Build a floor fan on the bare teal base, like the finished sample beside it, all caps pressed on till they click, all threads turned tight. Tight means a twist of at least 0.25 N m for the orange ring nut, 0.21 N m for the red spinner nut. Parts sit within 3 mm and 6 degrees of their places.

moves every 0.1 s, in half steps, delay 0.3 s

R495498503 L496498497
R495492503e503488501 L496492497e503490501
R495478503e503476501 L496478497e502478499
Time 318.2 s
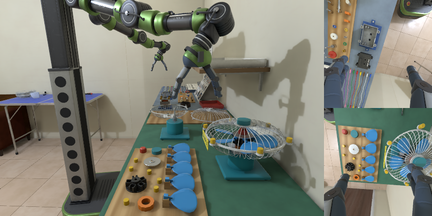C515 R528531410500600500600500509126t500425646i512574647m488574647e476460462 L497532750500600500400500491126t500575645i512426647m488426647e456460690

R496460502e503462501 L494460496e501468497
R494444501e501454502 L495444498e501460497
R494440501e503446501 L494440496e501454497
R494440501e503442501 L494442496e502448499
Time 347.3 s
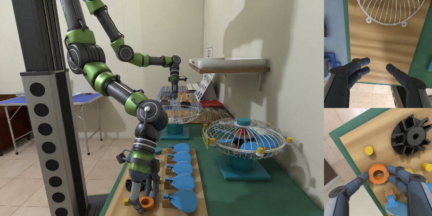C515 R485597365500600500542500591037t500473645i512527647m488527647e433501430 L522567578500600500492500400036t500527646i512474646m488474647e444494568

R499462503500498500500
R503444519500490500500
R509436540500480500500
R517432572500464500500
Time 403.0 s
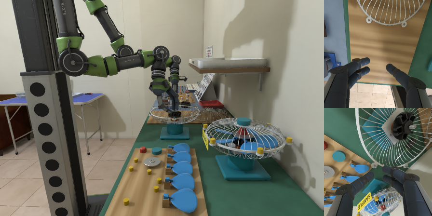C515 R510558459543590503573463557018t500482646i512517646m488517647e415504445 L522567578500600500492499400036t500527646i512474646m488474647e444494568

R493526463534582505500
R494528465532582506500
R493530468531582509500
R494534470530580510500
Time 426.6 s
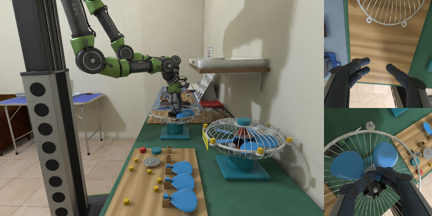C515 R520568490512594467448478417002t500489645i512505645m488512647e428503452 L522567578500600499492499400036t500527646i512474646m488474647e444494568

R507498514500418500500t500503499
R505498515500416500500t500504498i500499499m500493497
R504498516502414499500t500505498i500498499m500492497
R502498517502414499500t500506498i500497499m500491496
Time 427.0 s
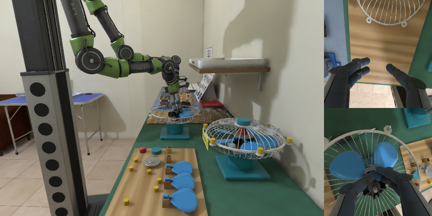C515 R522568492524594474485477404002t500489645i512504645m488512647e428503451 L522567578500600500492499400036t500527646i512474646m488474647e444494568

R497498517500414500500t500507498i500497499m500490496
R497498515500420500500t500508497i500497499
R494498514500426500500m500489495
R495498512501440502500i500498499
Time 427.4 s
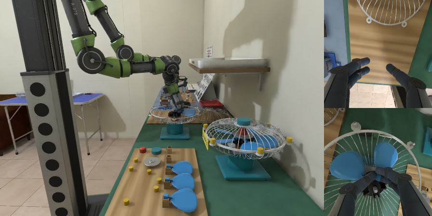C515 R522568496533594490534478409000t500490645i512502644m488511647e430502451 L523567578500600500492499400036t500527646i512474646m488474647e444494568

R496498506501460502500
R497498504500478500500t500504499i500499500m500494498
Rt500500501i500501500m500500501
R499496498t500498500i500502500m500501500
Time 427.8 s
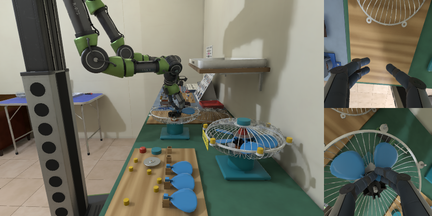C515 R522568498534594503566478428000t500490645i512501644m488512646e434502452 L523567578500600500492499400036t500527646i512474646m488474647e444494568

R501490497t500497499i500503500m500502499
R501478497500500500500t500496499i500505500m500503499
R501462497
R498448492t500496500i500509501m500504500
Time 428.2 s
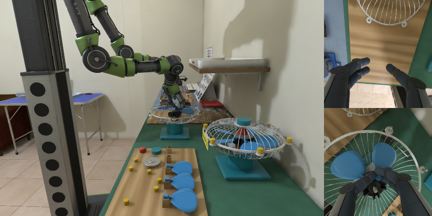C515 R522567498535594504569478431003t500488645i512502644m488513647e434501452 L522567578500600500492499400036t500527646i512474646m488474647e444494568

R497438486i500510502m500502500
R492438466500504500500t500497501i500509502
R488446437501508502500
R481464404501510502500i500503501
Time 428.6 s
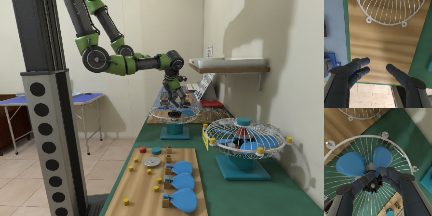C515 R522559497535594504569478431013t500484645i512511645m488517646e434502452 L523567578500600499492499400036t500527646i512474646m488474647e444494568

R475482376499514503500i500502501
R470498361499514503500
R469510354499516503500
R467520355499516503500
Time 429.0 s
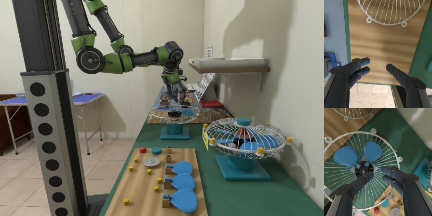C515 R520552483534594503565479427018t500482646i512516646m488517646e428503448 L522567578500600499492499400036t500527646i512474646m488474647e444494568

R467528355497516504500
R468536357497514504500
R468540357497514504500
R469546359496514502500
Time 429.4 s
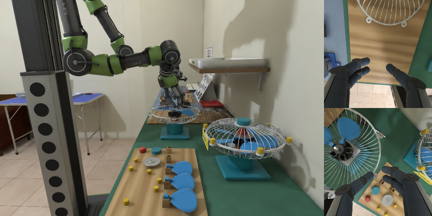C515 R515555458532595500559480421018t500482646i512517647m488517646e420504445 L522567578500600499492499400036t500527646i512474646m488474647e444494568

R468552362496514502500
R469560363496514502500
R471566367496514502500
R472570379498514501500
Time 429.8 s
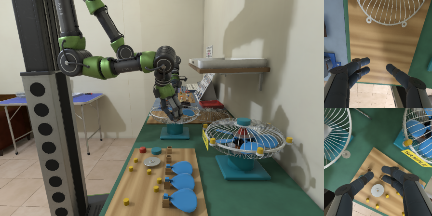C515 R510562433531595497552480417018t500482646i512517647m488517646e418504444 L523567578500600499492499400036t500527646i512474646m488474647e444494568

R476572396498512501500
R481568422498508501500
R487556448
R491538473498502501500
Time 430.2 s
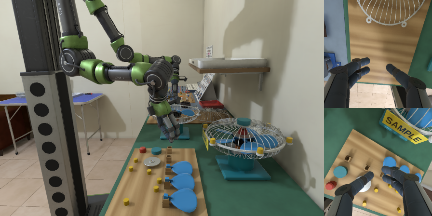C515 R505574411530595494546481413018t500482646i512517647m488517646e422503441 L522567578500600500492499400036t500527646i512474646m488474647e444494568

R495520487
hold
hold
R498498501
